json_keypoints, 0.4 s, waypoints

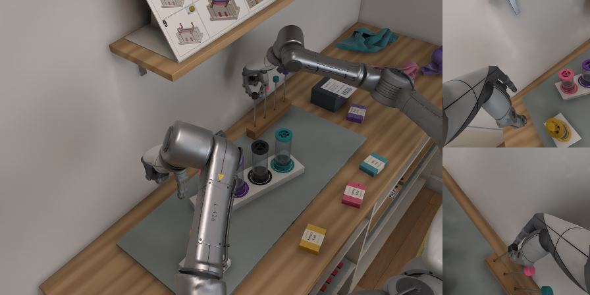R 801 -237 201, 0 0 -100, 94 35 0, 4, tips 16 37 134, 17 67 135, 6 47 77, -11 44 68. L 638 303 345, 0 0 -100, -100 8 0, 41, tips 12 -12 134, 16 -90 136, 7 -47 80, -11 -43 71. Base. Camera 92 701 1084, 50 -52 -69, -76 -64 -6
{"right": {"points": [801.2, -237.3, 321.5, 789.9, -241.7, 201.5, 812.6, -233.3, 201.5], "thumb": [16.3, 36.6, 133.9], "index": [16.8, 66.6, 135.5], "middle": [6.5, 47.5, 76.6], "ring": [-11.1, 43.7, 68.1]}, "left": {"points": [638.3, 303.5, 465.0, 608.1, 305.8, 345.0, 668.6, 301.1, 345.0], "thumb": [12.2, -11.6, 133.8], "index": [16.2, -89.6, 135.6], "middle": [6.9, -47.4, 80.1], "ring": [-10.7, -43.1, 70.9]}, "base": [0.0, 0.0, 0.000]}

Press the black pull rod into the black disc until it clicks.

{"right": {"points": [801.3, -237.0, 357.1, 792.0, -240.7, 237.1, 810.8, -233.8, 237.1], "thumb": [21.3, 76.7, 114.0], "index": [24.4, 27.4, 114.7], "middle": [6.5, 47.5, 72.6], "ring": [-11.1, 44.7, 63.0]}, "left": {"points": [638.1, 303.4, 465.2, 607.9, 305.8, 345.2, 668.4, 301.1, 345.2], "thumb": [12.2, -11.2, 133.8], "index": [15.5, -90.0, 135.5], "middle": [6.2, -47.3, 79.5], "ring": [-10.7, -43.1, 71.0]}, "base": [0.0, -0.1, 0.000]}
